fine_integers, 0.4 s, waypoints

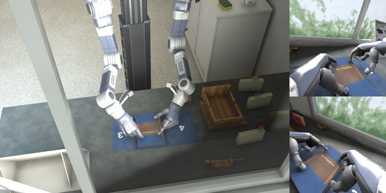R 502 -160 47, -15 43 -89, 98 18 -8, 45, tips 14 6 121, 15 88 122, 6 43 74, -10 40 66, -21 39 60. L 501 -59 47, -6 -74 -67, -98 16 -9, 62, tips 19 5 124, 15 -101 125, 6 -43 74, -10 -40 66, -22 -39 59. Base. Camera 1387 -356 1285, -65 17 -74, 28 96 -3
50216,-16016,4714,-17545,-20709,-3241,4451,1388,620,12148,1496,8796,12213,601,4346,7439,-1002,4012,6619,-2130,3908,5969,50110,-5895,4715,15477,-19072,7841,6188,1886,463,12440,1462,-10126,12493,592,-4325,7381,-989,-4009,6595,-2157,-3909,5931,0,0,0

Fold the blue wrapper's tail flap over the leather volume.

50059,-15981,4072,-17553,-20567,-2959,4606,1367,581,12140,1318,9061,12243,600,4346,7366,-1074,4032,6627,-2131,3926,5973,50499,-5891,3853,15250,-18381,7294,7270,1042,1353,12118,1562,-10604,12379,592,-4344,7368,-996,-4027,6574,-2125,-3919,5966,-27,-14,2
